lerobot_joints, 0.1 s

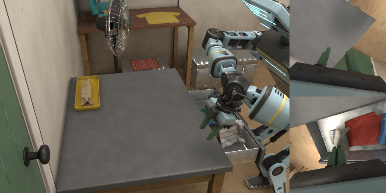R joints 136 -1 -103 91 -80 63 -90, 446 137 774, -1 25 -97, 0 -97 -25, 4. L joints 123 52 -68 94 80 -87 -128, 632 305 891, 37 -12 -92, -17 96 -20, 45. Torso joints 253. Base. Camera 982 1066 1554, -13 -84 -53, -99 17 -2
{"right_j1.pos": 136.2, "right_j2.pos": -1.2, "right_j3.pos": -102.7, "right_j4.pos": 91.1, "right_j5.pos": -79.8, "right_j6.pos": 62.7, "right_j7.pos": -90.0, "right_grip.pos": 3, "left_j1.pos": 122.6, "left_j2.pos": 52.4, "left_j3.pos": -68.4, "left_j4.pos": 94.0, "left_j5.pos": 80.3, "left_j6.pos": -87.3, "left_j7.pos": -127.9, "left_grip.pos": 41, "t1.pos": 252.5, "forward.pos": 0.0, "left.pos": 0.0, "turn_left.pos": 0.0}

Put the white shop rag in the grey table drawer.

{"right_j1.pos": 134.8, "right_j2.pos": 2.8, "right_j3.pos": -103.2, "right_j4.pos": 94.8, "right_j5.pos": -81.6, "right_j6.pos": 59.8, "right_j7.pos": -90.1, "right_grip.pos": 3, "left_j1.pos": 122.6, "left_j2.pos": 52.4, "left_j3.pos": -68.4, "left_j4.pos": 94.0, "left_j5.pos": 80.3, "left_j6.pos": -87.3, "left_j7.pos": -127.9, "left_grip.pos": 41, "t1.pos": 252.5, "forward.pos": -0.2, "left.pos": -0.1, "turn_left.pos": 0.0}
